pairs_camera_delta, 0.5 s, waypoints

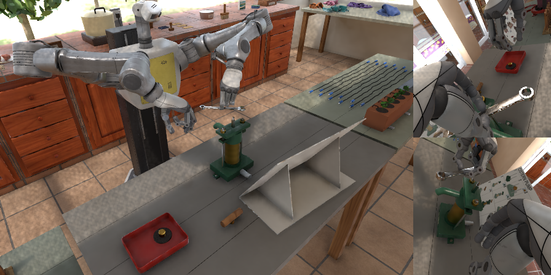R -93 -30 927, 3 82 57, 98 -13 13, 30, tips 15 28 134, 25 74 135, 7 74 135, -11 43 71. L 58 -111 1049, -17 86 48, 8 -48 88, 0, tips 18 -38 122, 20 -61 123, 7 -48 68, -11 -46 61. Base. Camera 765, -3 -82 -57

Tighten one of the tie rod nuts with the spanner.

R: position x=+0 y=+1 z=+0 grip=-1 thumb thumb_x=+0 thumb_y=+0 thumb_z=+0 index index_x=+0 index_y=-1 index_z=+0 middle middle_x=+0 middle_y=+0 middle_z=+0 ring ring_x=+0 ring_y=+0 ring_z=-1 | L: position x=-103 y=+52 z=-33 rotation rx=-1.9 ry=+5.4 rz=+4.1 grip=-1 thumb thumb_x=+0 thumb_y=-6 thumb_z=-2 index index_x=+1 index_y=+6 index_z=-3 middle middle_x=+0 middle_y=+0 middle_z=+0 ring ring_x=+0 ring_y=+0 ring_z=+0 | base forward=+0 left=+0 turn_left=+0.0
